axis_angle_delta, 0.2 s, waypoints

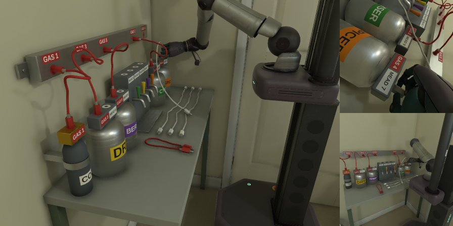R 638 -271 220, 93 -25 -26, 26 97 0, 1, tips 17 37 104, 18 62 110, 6 45 63, -10 43 56, -22 42 51. Base. Camera 250 1084 508, 22 -88 -41, -97 -24 0

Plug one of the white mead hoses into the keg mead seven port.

position: -0.2 -1.2 0.3; rotation: -0.77 -0.59 -0.25 0.3; gripper: 0.0; thumb: 0.2 1.1 -0.6; index: 0.4 -1.9 -1.1; middle: 0.0 0.0 0.1; ring: 0.0 0.0 0.0; little: 0.0 0.0 0.0
